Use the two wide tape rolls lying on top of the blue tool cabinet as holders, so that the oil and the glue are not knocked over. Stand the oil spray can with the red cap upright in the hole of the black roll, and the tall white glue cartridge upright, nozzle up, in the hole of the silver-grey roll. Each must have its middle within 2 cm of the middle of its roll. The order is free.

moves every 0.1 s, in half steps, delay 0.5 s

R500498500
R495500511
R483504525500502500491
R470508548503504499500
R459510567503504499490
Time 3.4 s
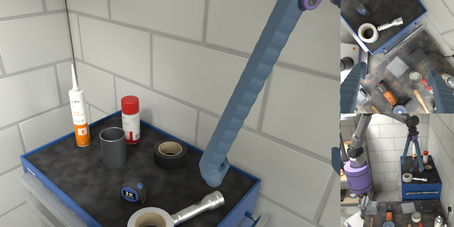C529 R543575338500600500600500507190e442450306

R454514578504506500500
R449518587504508500489
R448518588506510501500
R447516587507510499488
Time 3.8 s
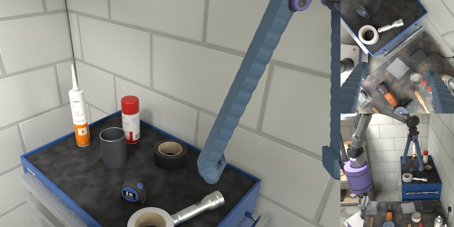C529 R541576342500600500600500506181e441450307

R447516587509510500500
R447516587509510500488
R448516588509512500500
R447516587509512500488
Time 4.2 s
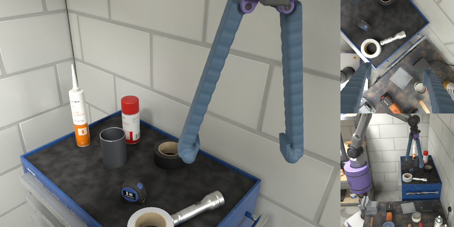C529 R529580362501600502600499500161e433448314

R447516587511512501500
R447518587511512501490
R448516588511512501500
R448516588509512500493
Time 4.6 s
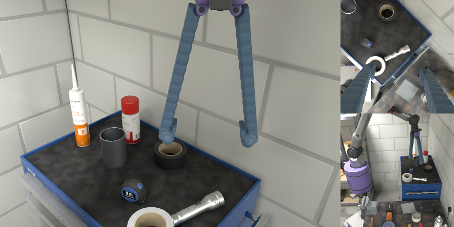C529 R517584382503600506600498491138e427446319

R448516588509512500500
R447518587511512501500
R447516587511512501500
R447516586509512500500
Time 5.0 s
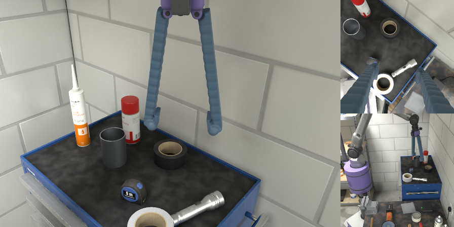C529 R505589401505599511598497482117e422446325

R449516587509512500500
R448518588509512500500
R447516587509510500500
R447516587509508500500
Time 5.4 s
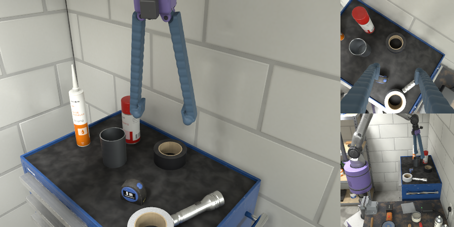C529 R495592418507599515596498473111e418446330

R449516587508508502500
R447518586508508502500
R447516586506506501500
R448514584506504501500
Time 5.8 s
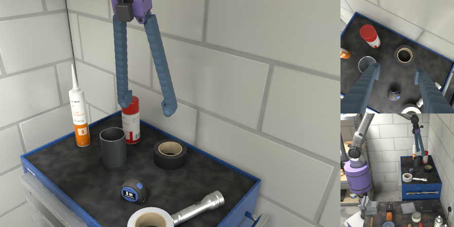C529 R481597441510598519593498463111e413449341

R455514576
R463512562
R471506546
R481504531
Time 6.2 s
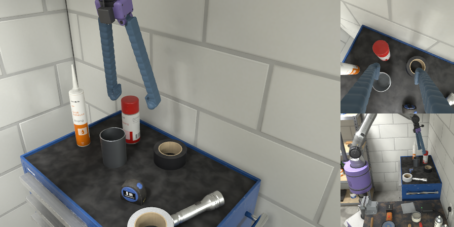C529 R470601460511597521591499458111e409453352

R489500517
hold
R498498499
hold
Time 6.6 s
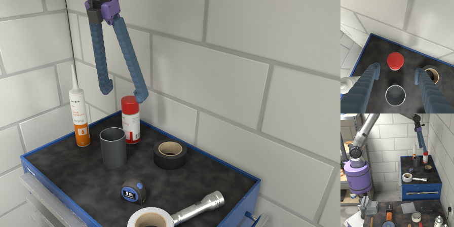C529 R461605474511597522590499457111e407458361

hold
R501496498
R503500499
R506516501500502500500
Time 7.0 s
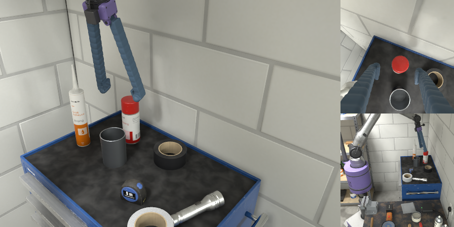C529 R459605477511597523590500457111e407459362

R510536507
R515558514
R518572518501500498500
R516580517
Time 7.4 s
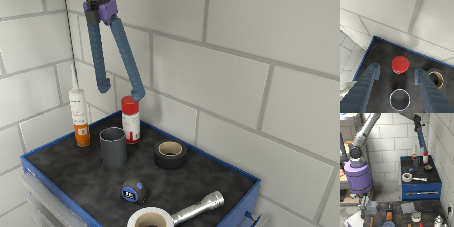C529 R460605477511597523590500457111e407459362

R512576517
R511562514
R506548510
R504534506
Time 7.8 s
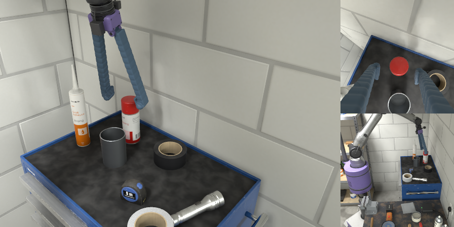C529 R463618480511597523590500456111e410465369

R503522504
R502510501
hold
hold
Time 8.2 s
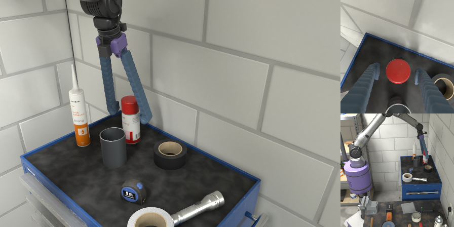C529 R465633483511597523590500456111e414473376

R501496498500500500460
R500496500500500500460
R500496500500500500460
R499496497
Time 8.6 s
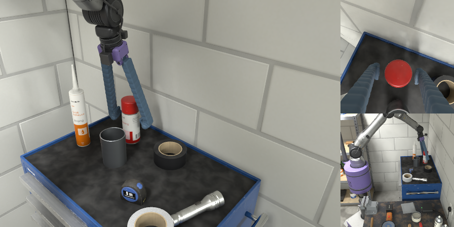C529 R465636484512597523590500456111e415475377

hold
R501498498500500500460
R501496498500500500460
R499496497500500500460
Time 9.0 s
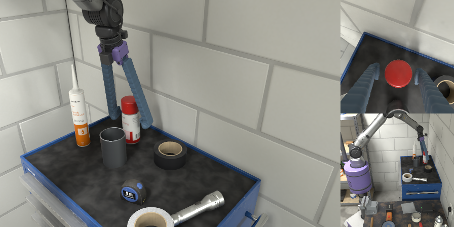C529 R465636484512597523590500456111e415475377

R499496497500500500490
R499496497500500500490
R501496498500500500490
hold
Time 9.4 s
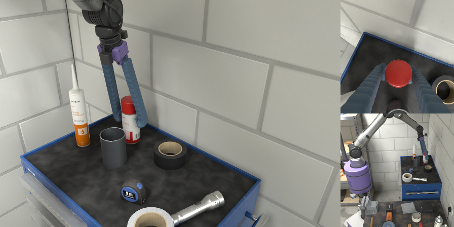C529 R465636484512597523590500456067e415475378

hold
hold
hold
hold
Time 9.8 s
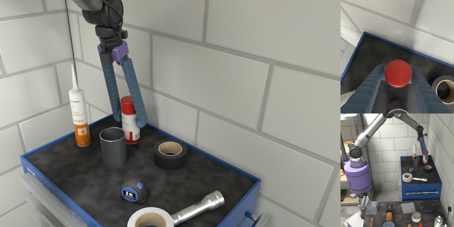C529 R465636484512597523590500456066e415475377

hold
R499494497
R499492497
hold
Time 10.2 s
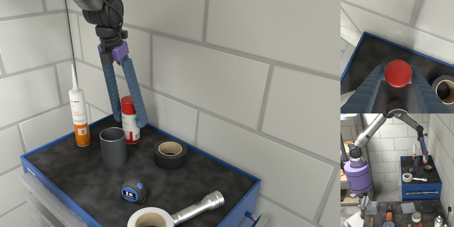C529 R465636484512597523590500456066e415475377

hold
hold
R502474496
R505452494
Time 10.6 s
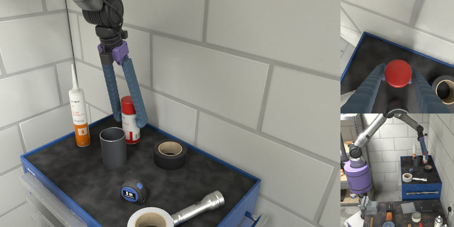C529 R465636484512597523590500456066e415475377

R513434486
R525430476
R546432460
R565438445
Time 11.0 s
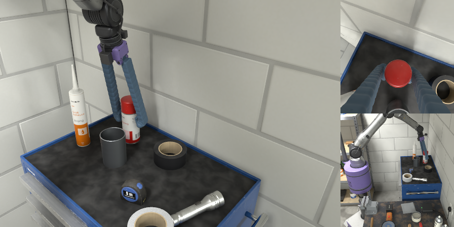C529 R465635484512597523590500456066e414474377

R575452436
R581466433
R581480433
R581492435
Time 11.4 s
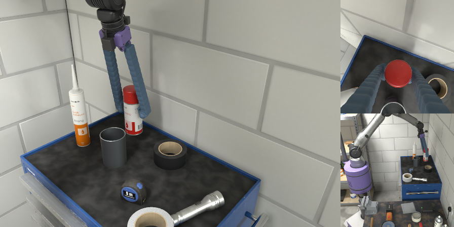C529 R469623480512597523590500456066e414470372

R570502443
R554510453
R535514468499500497500
R520512481
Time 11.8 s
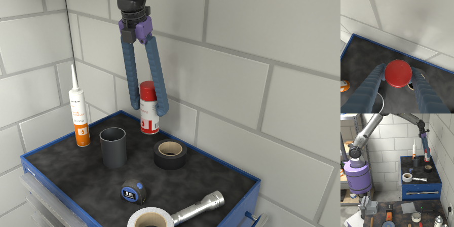C529 R489614465511597524590501456066e423464360

R509506491
hold
hold
hold
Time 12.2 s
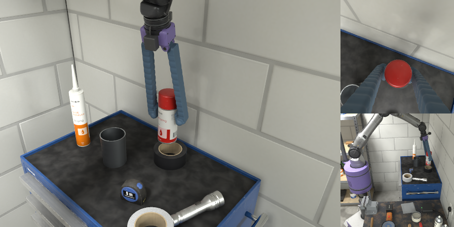C529 R501616456511597524590501456066e428464356

R499510497
R499526497
R499540497
R499544497
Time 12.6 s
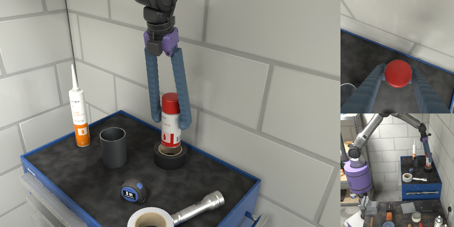C529 R502618455512597523590500456066e430465356

R499542497
R499536497
R499528497
R499518497
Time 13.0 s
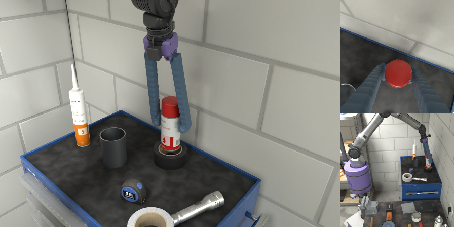C529 R502624454512597523590500457066e431467357

R501512498
R501508498
R499504497
hold
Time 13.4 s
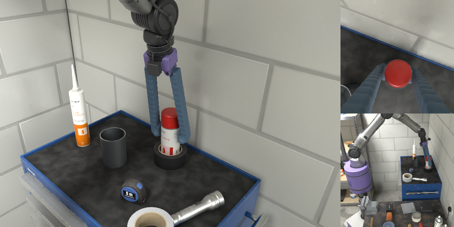C529 R502634454512597523590500456066e433470360

hold
hold
R501498498500500500540
R501498498500500500540
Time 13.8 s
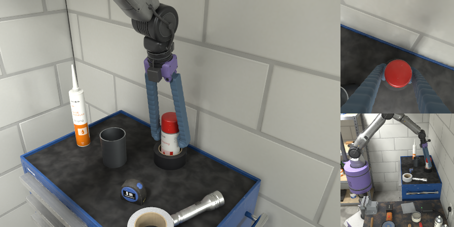C529 R502636455512597523590500456066e434471361

R501498498500500500540
R498496499500500500525
R498496499
hold
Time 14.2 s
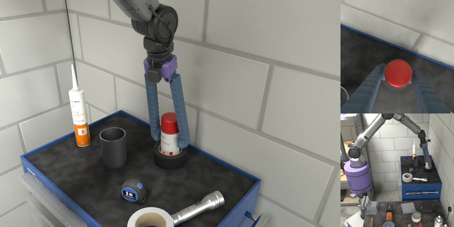C529 R502636454512597523590500456067e434471361

hold
hold
R498478495
R494456488
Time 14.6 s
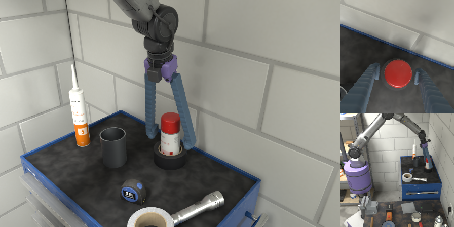C529 R502636454512597523590500456110e434471361

R482434473
R469422463
R448426455
R431436455
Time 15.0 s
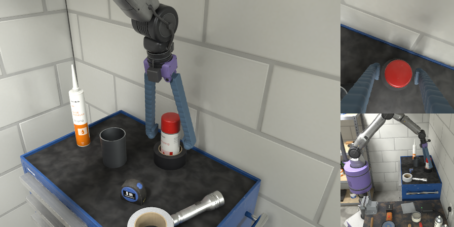C529 R502636454511597523590500456110e434471361

R415448464
R406454474
R401458488
R401458499
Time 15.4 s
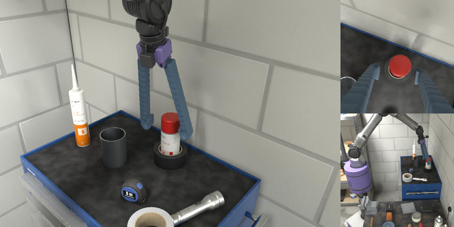C529 R495620447512596524590500456110e425459351

R402458510
R403458517
R406454524
R409452527
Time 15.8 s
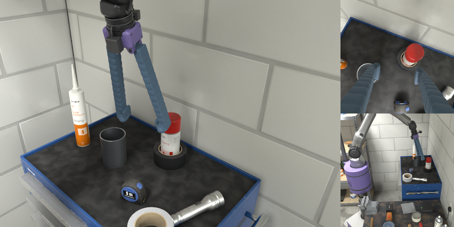C529 R478611441513596524590499456110e414450343

R411448533
R413446538
R418444540
R420444541
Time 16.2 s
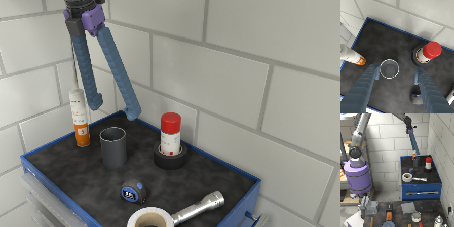C529 R454601445513596523590498456110e398443337

R425442546
R429444546
R440452542
R454462536
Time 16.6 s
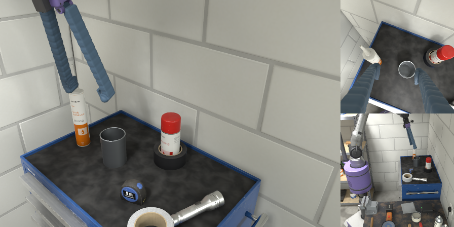C529 R435590453513596523590498456110e389441336

R468476529
R479490521
R490496511
hold
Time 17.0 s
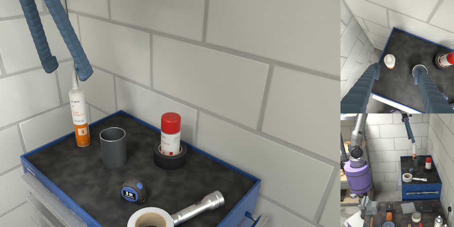C529 R419578462513597523590498456110e383441338

hold
hold
R505512503
R512530508
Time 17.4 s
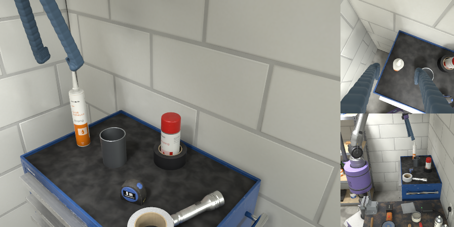C529 R414576468512597523590499456110e382442341

R516552512
R516568517
R515578519502500501500
R513584520
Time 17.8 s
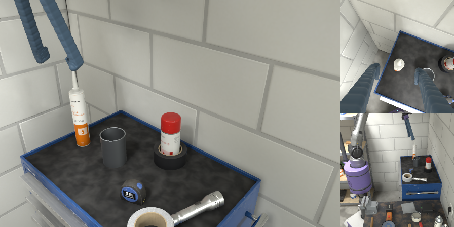C529 R414576467512597523590500456110e382442341

R511580519
R509570518
R507556512
R506544510
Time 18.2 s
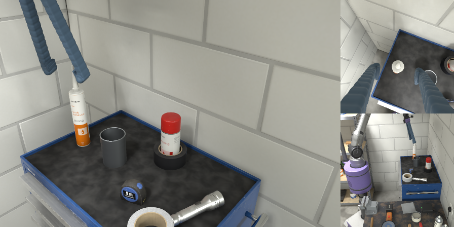C529 R418591471511597523590500456110e385447350

R504532506
R503520504
R502510501
R501500498
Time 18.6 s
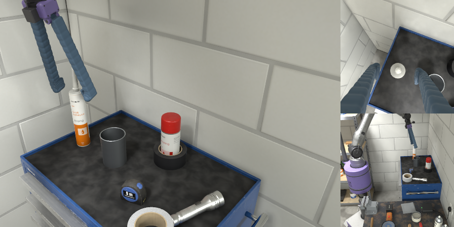C529 R420606475511597523590500456110e387451357

hold
R499496497500500500460
R499498497500500500460
R501498498500500500460
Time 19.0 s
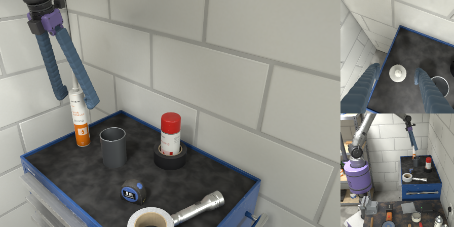C529 R421614477511597523590500456110e388455362

R501496498500500500460
R501496498500500500460
R499496497500500500460
R499496497500500500490
